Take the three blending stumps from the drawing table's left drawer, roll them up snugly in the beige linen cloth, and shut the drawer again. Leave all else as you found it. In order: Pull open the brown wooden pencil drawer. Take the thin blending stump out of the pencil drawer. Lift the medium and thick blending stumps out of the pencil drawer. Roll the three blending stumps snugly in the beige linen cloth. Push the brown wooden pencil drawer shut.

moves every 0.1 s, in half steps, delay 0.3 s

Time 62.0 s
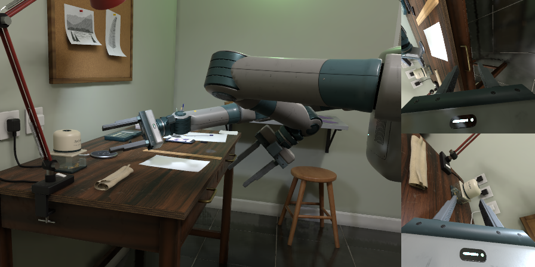C511 R424566536414517453460419543070e562540594 L530588520431570516569571485060e516509459

hold
hold
hold
hold
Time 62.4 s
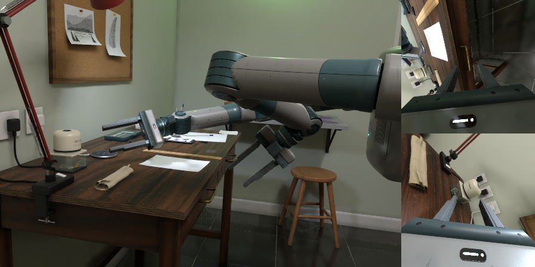C511 R424566536414517453460419543070e562540594 L530588520431570516569571485060e516509459

done
